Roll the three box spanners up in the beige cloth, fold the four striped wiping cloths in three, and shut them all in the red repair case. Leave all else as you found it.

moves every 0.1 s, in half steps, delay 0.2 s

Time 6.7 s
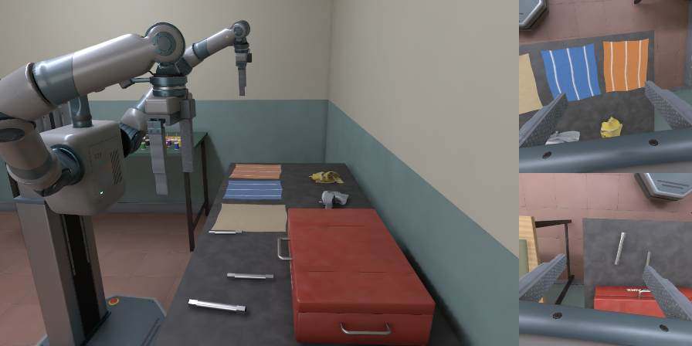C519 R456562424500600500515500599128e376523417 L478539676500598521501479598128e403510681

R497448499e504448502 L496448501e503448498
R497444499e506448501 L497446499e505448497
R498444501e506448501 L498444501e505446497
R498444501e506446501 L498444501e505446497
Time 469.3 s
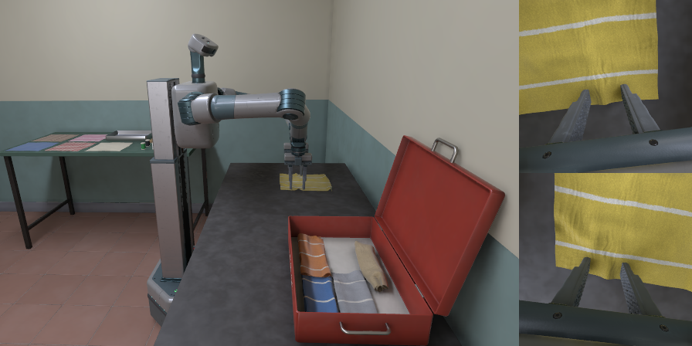C519 R543658657500600502600500495050e527546586 L546658709500600498400500505043e526574791

hold
R500502500500500500495 L497500499500500500494
hold
hold
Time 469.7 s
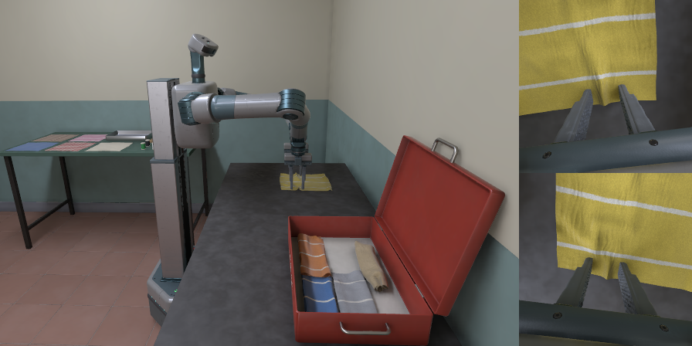C519 R543658657500600502600500495038e527546586 L546658709500600498400500505037e526574791

hold
R497500499500500500494 L498500501500500500495
hold
R497500499500500500494 L497500499500500500494
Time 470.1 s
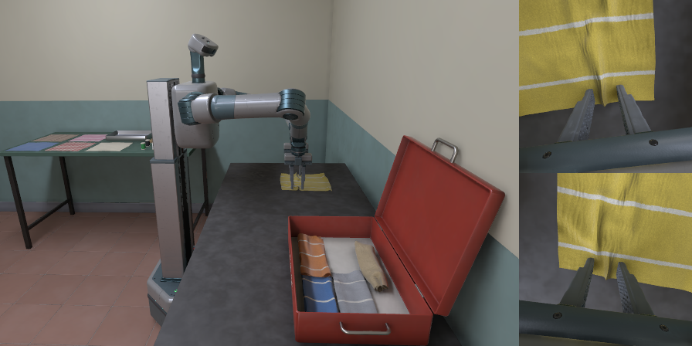C519 R543658657500600502600500495032e527546586 L546658709500600498400500505033e526574791

hold
R499500498500500500494 L497500499500500500494
hold
R499502498500500500494 L498500501500500500494
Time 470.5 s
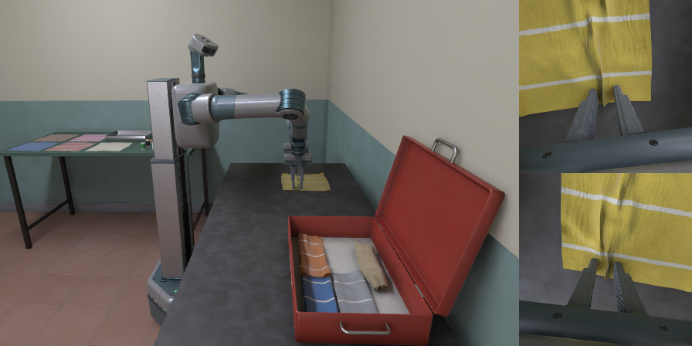C519 R543658657500600502600500495021e527546586 L546658709500600498400500505021e526574791

hold
R497500499500500500495 L500500500500500500495
hold
R497500499500500500496 L499500498500500500497
